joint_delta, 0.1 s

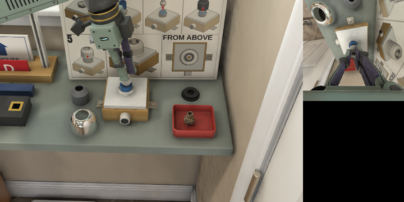R joints -3 110 86 80 64 86 -145, 648 -409 116, -9 -20 -97, 91 -41 0, 12. Torso joints 602. Camera 1 -317 691, 67 -16 -72, -23 -97 1

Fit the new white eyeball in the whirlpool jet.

R498496503506503495498488
